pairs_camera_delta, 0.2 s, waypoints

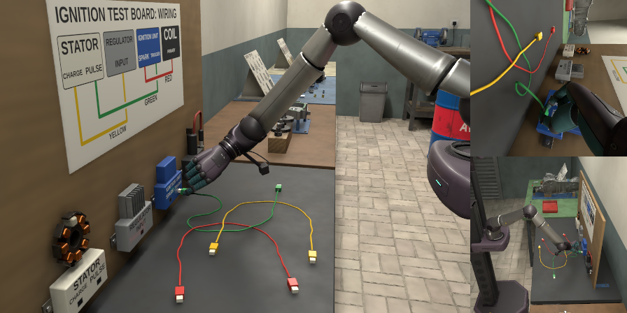R -122 87 1118, -74 56 39, -26 30 -92, 4, tips 21 33 124, 16 58 125, 7 45 63, -10 43 56, -22 41 51. Base. Camera 515, 0 -95 -32

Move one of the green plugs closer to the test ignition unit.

position x=+9 y=-9 z=-25 rotation rx=+0.7 ry=-1.4 rz=-2.4 grip=-4 thumb thumb_x=-1 thumb_y=+17 thumb_z=-6 index index_x=+3 index_y=-18 index_z=-7 middle middle_x=+0 middle_y=+0 middle_z=+0 ring ring_x=+0 ring_y=-1 ring_z=+0 little little_x=+1 little_y=-1 little_z=+1 | base forward=+0 left=+0 turn_left=+0.0
